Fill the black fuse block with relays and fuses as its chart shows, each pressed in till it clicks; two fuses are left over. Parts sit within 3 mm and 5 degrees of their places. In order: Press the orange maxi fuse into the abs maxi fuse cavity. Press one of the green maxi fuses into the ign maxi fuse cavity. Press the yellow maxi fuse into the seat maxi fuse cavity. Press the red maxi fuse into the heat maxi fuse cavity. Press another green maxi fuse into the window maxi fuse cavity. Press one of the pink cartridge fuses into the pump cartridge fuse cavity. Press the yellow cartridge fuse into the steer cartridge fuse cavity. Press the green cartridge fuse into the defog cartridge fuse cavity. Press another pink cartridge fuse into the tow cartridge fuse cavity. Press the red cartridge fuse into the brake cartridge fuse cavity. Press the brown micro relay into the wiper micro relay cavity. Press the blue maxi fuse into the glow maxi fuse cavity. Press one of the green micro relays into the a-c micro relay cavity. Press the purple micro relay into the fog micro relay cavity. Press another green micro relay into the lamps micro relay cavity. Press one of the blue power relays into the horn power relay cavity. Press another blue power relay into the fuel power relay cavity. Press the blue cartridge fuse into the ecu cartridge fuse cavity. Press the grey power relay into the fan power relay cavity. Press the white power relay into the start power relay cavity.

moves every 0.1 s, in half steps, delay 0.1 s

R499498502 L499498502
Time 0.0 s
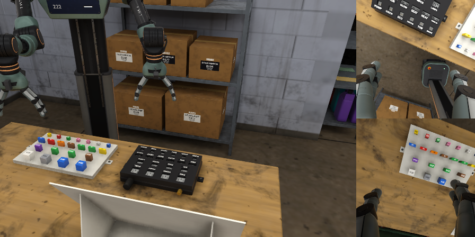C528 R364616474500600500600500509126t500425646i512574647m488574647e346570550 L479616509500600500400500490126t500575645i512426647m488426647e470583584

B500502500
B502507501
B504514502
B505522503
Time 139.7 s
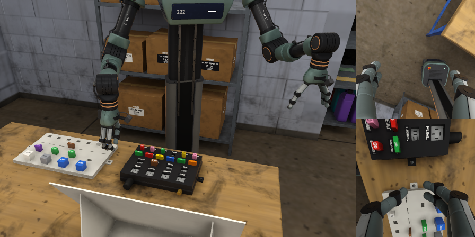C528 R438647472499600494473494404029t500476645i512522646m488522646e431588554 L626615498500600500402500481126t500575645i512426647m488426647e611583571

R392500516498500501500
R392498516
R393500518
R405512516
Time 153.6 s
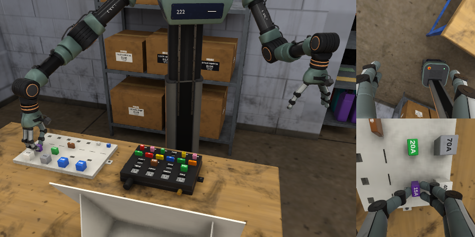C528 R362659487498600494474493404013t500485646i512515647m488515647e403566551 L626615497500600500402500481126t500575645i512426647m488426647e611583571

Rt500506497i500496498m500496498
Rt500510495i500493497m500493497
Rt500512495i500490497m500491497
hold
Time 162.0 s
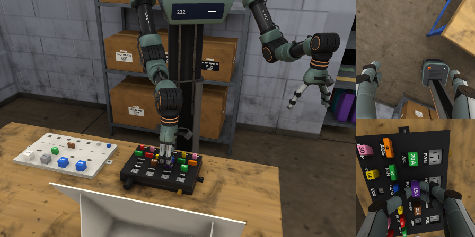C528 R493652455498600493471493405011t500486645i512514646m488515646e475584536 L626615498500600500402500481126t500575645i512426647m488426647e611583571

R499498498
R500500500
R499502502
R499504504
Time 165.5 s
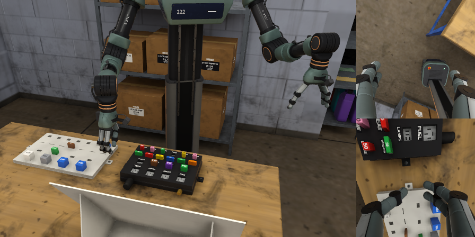C528 R437647468498600493472493404029t500476645i512522647m488522647e430587552 L626615498500600500402500481126t500575645i512426647m488426647e611583571

R399498524
R397498527
R398498529
R397498527500498500500
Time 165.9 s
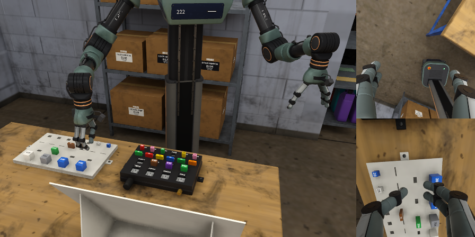C528 R415647473498600493473493404029t500476645i512522647m488522647e413578556 L626615498500600500402500481126t500575645i512426647m488426647e611583571

R397500527
R401502526
R411512525501500502500
R425524521
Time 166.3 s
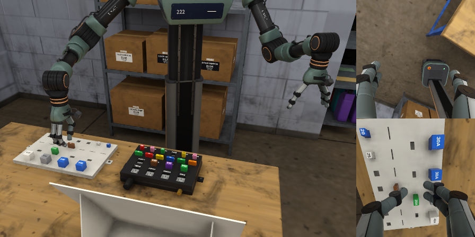C528 R392648479499600494474493404029t500476645i512522647m488522647e401568559 L626615498500600500402500481126t500575645i512426647m488426647e611583571

R452530514
R478526509
R493514504
R501502504
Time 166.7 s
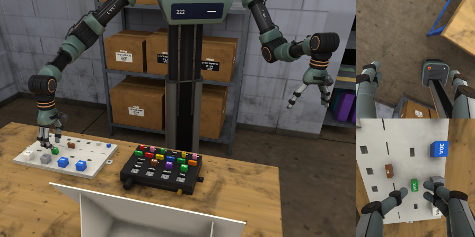C528 R381654482498600494474494404029t500476645i512522647m488522647e401568558 L626615498500600500402500481126t500575645i512426647m488426647e611583571

hold
hold
hold
R501498502
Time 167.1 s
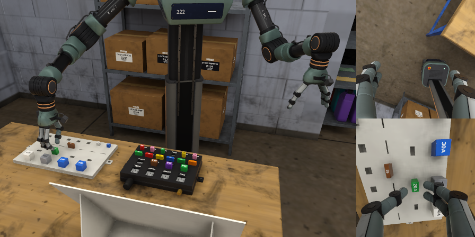C528 R381654482498600494474493404029t500476645i512522647m488522647e402568558 L626615498500600500402500481126t500575645i512426647m488426647e611583571

R501506502t500505500i500494500m500494500
R502522501
R502524501t500505500i500494500m500494500
R501516502t500505500i500494499m500494499
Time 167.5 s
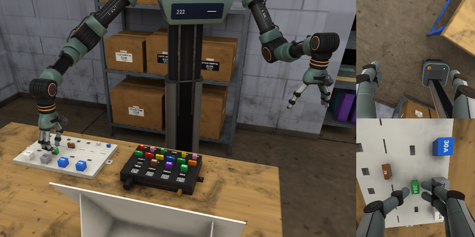C528 R381658482498600494474494404020t500481645i512518647m488518647e403569557 L626615498500600500402500481126t500575645i512426647m488426647e611583571

R501506502i500494500m500494500
Rt500504500i500495500m500494500
Rt500502499i500499499m500499499
Rt500506498i500496498m500496498
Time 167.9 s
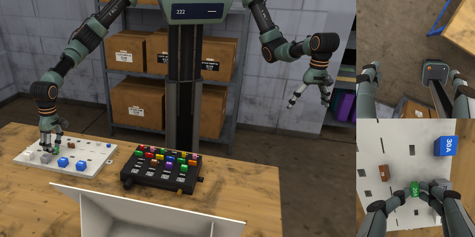C528 R381659482498600494474493404013t500483646i512513647m488513647e405571556 L626615498500600500402500481126t500575645i512426647m488426647e611583571

Rt500511496i500493497m500493497
Rt500512495i500492496m500491496
R501494502i500491496m500490496
R501488502i500491497
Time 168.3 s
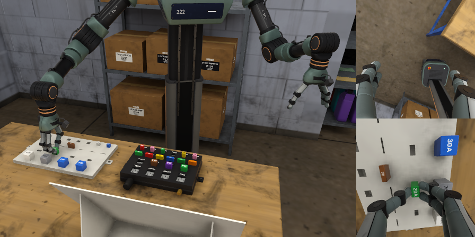C528 R381659482498600494474494404011t500485645i512513646m488513646e405571556 L626615498500600500402500481126t500575645i512426647m488426647e611583571

R501478502
R501468502
R499472504
R501486504
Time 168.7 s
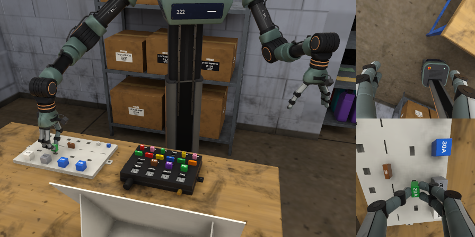C528 R380655482498600494474493404011t500485645i512513646m488513646e402569557 L626615498500600500402500481126t500575645i512426647m488426647e611583571

hold
hold
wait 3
R503496503
hold
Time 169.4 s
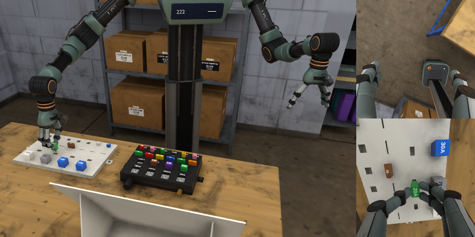C528 R381654482498600494474494404011t500485645i512513646m488513646e402568558 L626615498500600500402500481126t500575645i512426647m488426647e611583571

R501496504
hold
hold
R508478500
R518458499
